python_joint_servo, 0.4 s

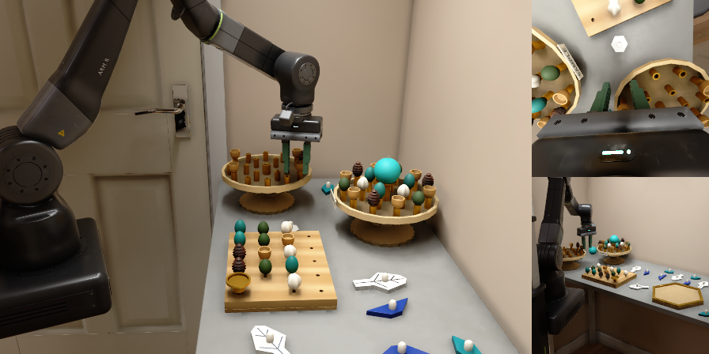R joints -10 45 75 0 60 -44, 620 34 141, 0 1 -100, -81 59 0, 34. Torso joints 469. Base. Camera 149 -915 559, 35 85 -39, 92 -39 -1
arm.servo_j([-0.175, 0.785, 1.311, 0.006, 1.039, -0.769])
arm.gripper.move(0.034)
torso.move(0.469)
base.move(0.000, 0.000, 0.000)

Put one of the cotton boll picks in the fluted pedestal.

arm.servo_j([-0.055, 0.751, 1.498, 0.004, 0.889, -0.888])
